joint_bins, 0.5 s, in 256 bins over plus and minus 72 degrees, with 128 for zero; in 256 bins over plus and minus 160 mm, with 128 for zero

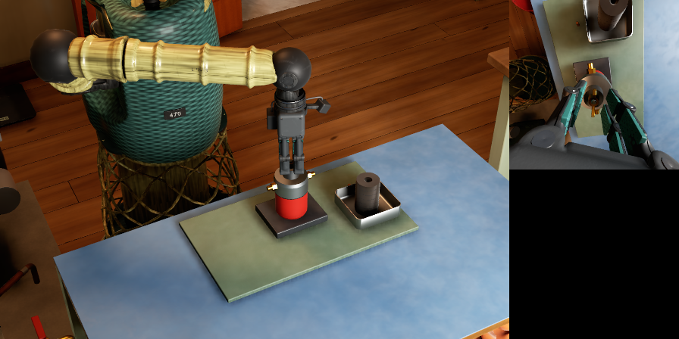R joints 126 11 74 83 -53 -87 -6, 716 146 1035, -1 1 -100, 95 -30 -1, 37. Torso joints 421. Camera 2065 -344 2171, -74 22 -63, 31 95 -3

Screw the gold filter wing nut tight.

129 128 128 127 129 127 127 113 128
